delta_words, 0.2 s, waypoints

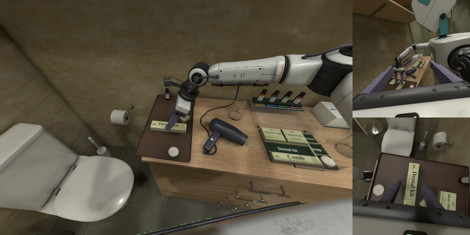R -30 424 365, -40 92 5, 13 0 99, 68. L -282 106 54, 94 7 35, 34 9 -94, 128. Base. Camera 489, 0 74 67, 100 0 0

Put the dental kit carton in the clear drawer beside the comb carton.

R left 6 down 12 away 4 cw 1 close 13 L right 0 tipaway 0
